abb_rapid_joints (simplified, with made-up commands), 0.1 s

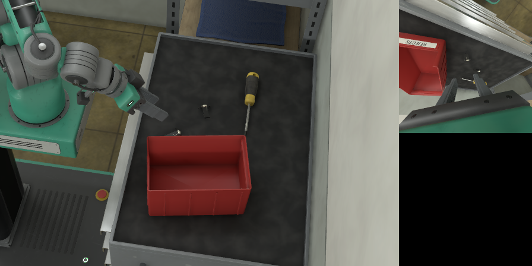R joints 56 -36 22 125 -59 43 -40, 395 -86 145, 59 26 -77, -53 84 -12, 46. Torso joints 515. Camera 554 -1046 1409, -3 58 -81, 99 13 6
MoveAbsJ [56.3,-35.8,21.5,125.3,-59.1,42.7,-39.8], v10, fine, tool0;
g_MoveTo 46.3;
Set_torso [514.8];

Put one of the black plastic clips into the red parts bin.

MoveAbsJ [56.2,-38.5,25.7,132.6,-55.4,32.3,-40.4], v300, fine, tool0;
